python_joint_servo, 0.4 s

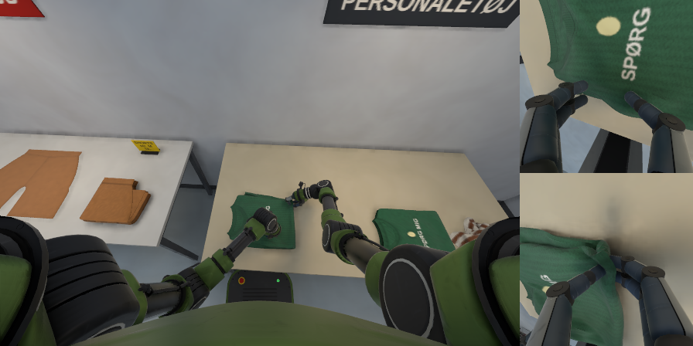R joints 13 19 42 59 -84 60, 517 -178 832, 2 33 -94, -4 -94 -33, 0, tips 0 -8 142, 12 9 145, -12 9 145. L joints -44 -4 88 16 -72 125, 333 -9 873, 2 34 -94, -8 -94 -34, 52, tips 0 35 146, 12 -34 146, -12 -34 146. Torso joints 817. Base. Head 0 57. Camera 102 0 1809, 54 0 -84, 0 -100 0
right.servo_j([0.224, 0.332, 0.736, 1.021, -1.459, 1.043])
right.gripper.move(0.000)
right.move_thumb(0.000, -0.008, 0.142)
right.move_index(0.012, 0.009, 0.145)
right.move_middle(-0.012, 0.009, 0.145)
left.servo_j([-0.762, -0.068, 1.527, 0.286, -1.254, 2.187])
left.gripper.move(0.052)
left.move_thumb(0.000, 0.035, 0.146)
left.move_index(0.012, -0.034, 0.146)
left.move_middle(-0.012, -0.034, 0.146)
torso.move(0.817)
base.move(0.000, 0.000, 0.000)
head.move(0.001, 1.002)

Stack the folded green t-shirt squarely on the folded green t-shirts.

right.servo_j([0.168, 0.315, 0.763, 1.046, -1.416, 1.081])
right.move_thumb(0.000, 0.014, 0.129)
right.move_index(0.012, -0.009, 0.136)
right.move_middle(-0.012, -0.009, 0.136)
left.servo_j([-0.762, -0.067, 1.527, 0.286, -1.254, 2.187])
base.move(-0.001, -0.021, 0.004)
head.move(-0.001, 1.003)
